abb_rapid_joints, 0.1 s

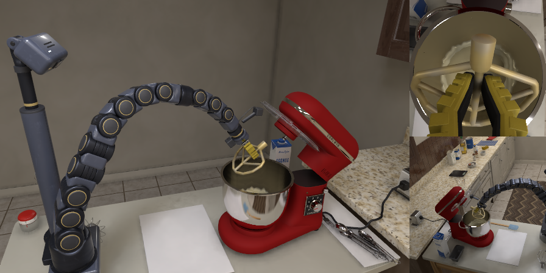R joints -10 11 -9 18 1 13 25, 551 157 331, 59 0 -81, 0 -100 0, 4. Camera 141 -683 811, 26 87 -42, 96 -28 0
MoveAbsJ [-9.9,11.3,-9.1,18.0,1.0,12.9,24.5], vmax, fine, tool0;
g_MoveTo 4.1;

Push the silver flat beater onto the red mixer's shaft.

MoveAbsJ [-5.8,12.5,-12.9,18.3,-0.2,8.8,29.8], vmax, fine, tool0;
g_MoveTo 0.0;
